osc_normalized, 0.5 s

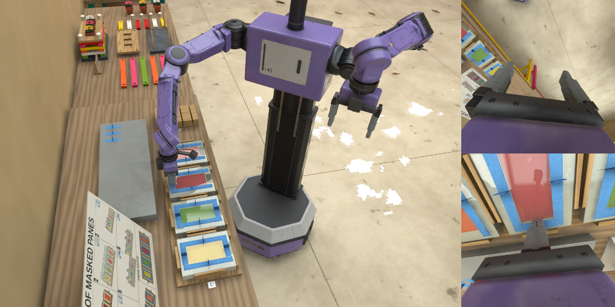R 623 -217 19, 0 0 -100, 76 65 0, 0. L 521 334 424, 0 0 -100, 0 100 0, 94. Base. Camera 1388 400 1054, -66 -32 -68, -46 89 2

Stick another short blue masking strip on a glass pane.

[0.004, -0.002, -0.019, 0.000, 0.000, 0.000, 0.72, 0.000, 0.000, 0.000, 0.000, 0.000, 0.000, -1.00, 0.000, 0.000, 0.000]
